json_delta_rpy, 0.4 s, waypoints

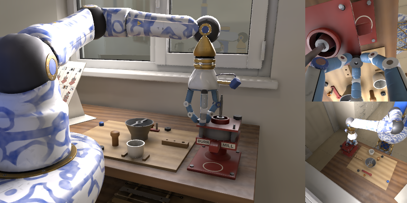R 457 -223 134, 0 0 -100, -75 67 0, 19, tips 0 -17 146, 15 9 146, -15 9 146. Camera -244 -387 352, 89 41 -23, 42 -91 0

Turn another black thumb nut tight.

{"arm": {"position": {"x": -0.7, "y": 0.4, "z": 1.1}, "rotation": {"roll": -1.1, "pitch": -2.0, "yaw": -16.7}, "grip": 0.17, "thumb": {"thumb_x": 0.0, "thumb_y": -3.2, "thumb_z": 0.4}, "index": {"index_x": 2.0, "index_y": 1.4, "index_z": 0.3}, "middle": {"middle_x": -2.8, "middle_y": 1.9, "middle_z": 0.3}}}
